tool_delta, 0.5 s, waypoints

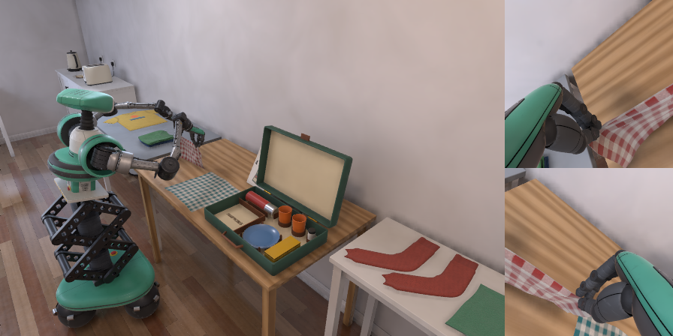R -330 811 1842, 0 100 1, 78 -1 62, 0, tips 15 36 125, 25 47 125, 8 50 126, -10 43 56, -22 42 51. L -470 812 2027, 0 100 -1, -79 0 -61, 0, tips 16 -40 124, 24 -47 125, 6 -47 124, -10 -43 56, -22 -42 51. Base. Camera 973, 0 47 88, 100 1 0

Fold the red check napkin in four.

R500431565500500500500t504531486i494487493m496485491r500500500l500500500 L498569566500500500500t503473487i494513493m498511494r500500500l500500501 B500500500
